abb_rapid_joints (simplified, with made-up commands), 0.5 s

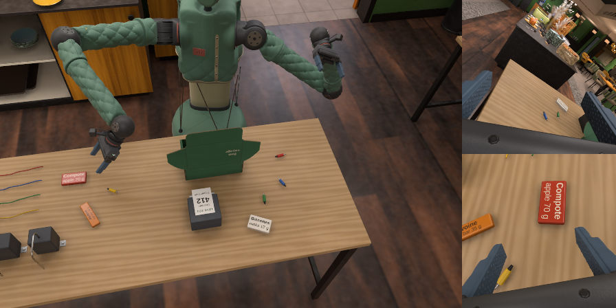R joints 124 43 -124 92 -106 92 108, 898 -416 112, 29 -60 -75, -90 -43 0, 85. L joints 20 56 38 141 -130 87 53, 531 547 302, 99 14 -10, 17 -89 43, 110. Torso joints 433. Base. Camera 1783 81 1423, -58 3 -81, 0 100 4
T_ROB_R: MoveAbsJ [123.5,42.6,-124.2,92.3,-106.4,91.9,108.3], v10, fine, tool0;
T_ROB_R: g_MoveTo 85.2;
T_ROB_L: MoveAbsJ [20.3,56.2,37.8,141.2,-129.7,86.6,52.7], v10, fine, tool0;
T_ROB_L: g_MoveTo 110.0;
Set_torso [432.6];
Set_base [0.0,0.0,0.0];

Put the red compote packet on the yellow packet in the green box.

T_ROB_R: MoveAbsJ [121.7,43.0,-126.8,82.7,-106.9,96.0,111.6], v200, fine, tool0;
T_ROB_L: MoveAbsJ [20.2,56.1,37.9,141.2,-129.6,86.6,52.6], v10, fine, tool0;
